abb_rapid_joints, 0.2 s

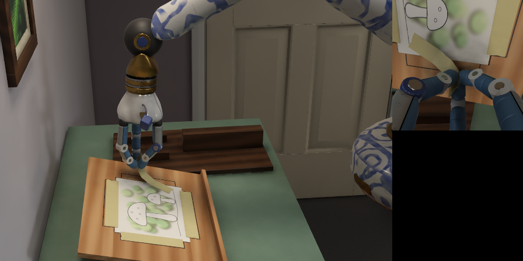R joints 14 50 1 70 5 55 20, 648 -127 893, 10 6 -99, 80 -60 5, 0, tips 0 -8 147, 7 5 147, -6 4 147. Torso joints 526. Camera 864 928 1472, -28 -86 -43, -95 31 -1
MoveAbsJ [14.5,50.0,0.6,70.2,5.0,54.8,19.7], vmax, fine, tool0;
g_MoveTo 0.0;
Set_thumb [0.0,-8.1,147.2];
Set_index [6.7,4.7,146.8];
Set_middle [-5.9,4.3,146.6];
Set_torso [525.7];

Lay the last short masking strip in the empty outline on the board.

MoveAbsJ [14.6,47.6,1.1,72.7,4.7,54.8,18.2], vmax, fine, tool0;
Set_thumb [0.0,-1.3,144.1];
Set_index [-0.4,-0.5,142.6];
Set_middle [0.6,-0.1,142.8];
